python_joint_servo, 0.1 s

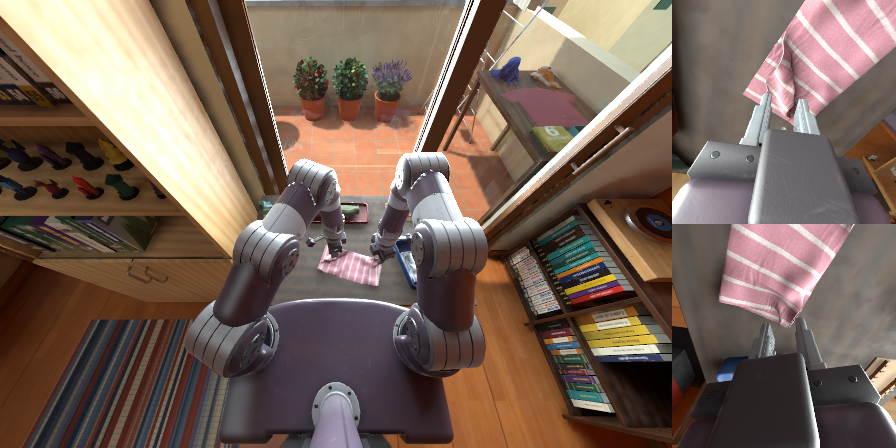R joints -3 48 30 101 4 1 -111, 382 -171 71, 0 0 -100, 94 35 0, 30. L joints -27 64 7 98 -1 11 -51, 414 9 65, 1 0 -100, -98 -17 -1, 32. Torso joints 835. Base. Head 0 57. Camera 13 -1 897, 54 0 -84, 0 -100 0
right.servo_j([-0.055, 0.833, 0.523, 1.764, 0.075, 0.022, -1.944])
right.gripper.move(0.030)
left.servo_j([-0.474, 1.119, 0.117, 1.702, -0.025, 0.195, -0.897])
left.gripper.move(0.032)
torso.move(0.835)
base.move(0.000, 0.000, 0.000)
head.move(0.000, 1.001)

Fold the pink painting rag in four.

right.servo_j([-0.058, 0.829, 0.521, 1.775, 0.132, 0.018, -1.868])
right.gripper.move(0.044)
left.servo_j([-0.436, 1.095, 0.108, 1.710, -0.019, 0.221, -0.958])
left.gripper.move(0.039)
head.move(-0.002, 1.001)
